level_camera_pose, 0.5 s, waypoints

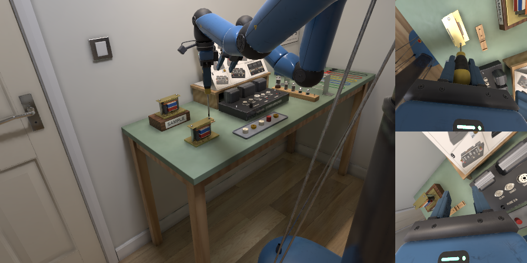R 103 302 1186, -34 83 44, 94 28 20, 50. L 15 299 981, 0 100 0, -7 0 100, 30. Base. Camera 538, -4 47 88, 100 7 0
R526576547466583544594528520050 L504575495500600500493500600030 B500500500

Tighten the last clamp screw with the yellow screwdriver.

L503575495500600500409500542000
